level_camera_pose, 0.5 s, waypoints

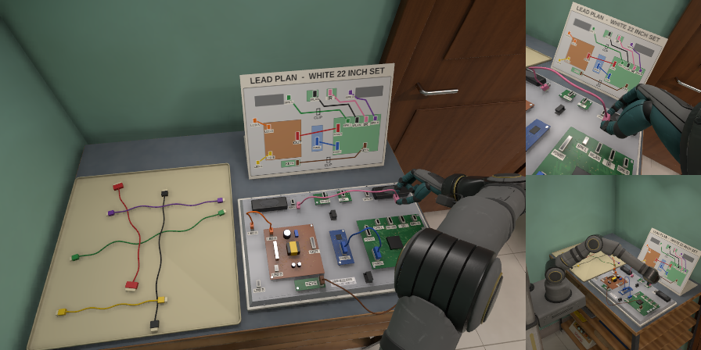R 321 616 387, -45 89 -3, -10 -1 100, 6, tips 13 26 104, 14 51 105, 5 37 53. Base. Camera 1601, 0 81 59, 100 0 0
R580654347455589497490499600006t500500500i500500500m500500500 B500500500

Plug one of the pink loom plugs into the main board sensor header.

R592671345436577494491500600000t501512496i502488496
